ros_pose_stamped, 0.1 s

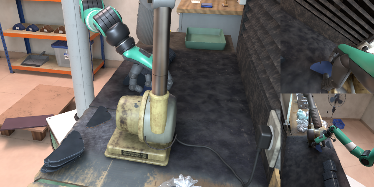R 613 -23 817, 2 1 -100, 74 67 2, 33, tips 24 22 137, 24 95 139, 9 55 82. Camera 1247 -460 1236, -74 47 -48, 53 85 0
pose: {position: {x: 0.6130, y: -0.0234, z: 0.8171}, orientation: {x: 0.408, y: 0.913, z: 0.007, w: 0.008}}
gripper: {position: 0.0329}
thumb: {thumb_x: 0.0236, thumb_y: 0.0215, thumb_z: 0.1373}
index: {index_x: 0.0240, index_y: 0.0947, index_z: 0.1386}
middle: {middle_x: 0.0089, middle_y: 0.0549, middle_z: 0.0817}

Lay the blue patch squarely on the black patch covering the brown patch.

pose: {position: {x: 0.5984, y: -0.0736, z: 0.8173}, orientation: {x: 0.408, y: 0.913, z: 0.002, w: 0.005}}
gripper: {position: 0.0178}
thumb: {thumb_x: 0.0235, thumb_y: 0.0249, thumb_z: 0.1369}
index: {index_x: 0.0241, index_y: 0.0908, index_z: 0.1382}
middle: {middle_x: 0.0089, middle_y: 0.0549, middle_z: 0.0816}
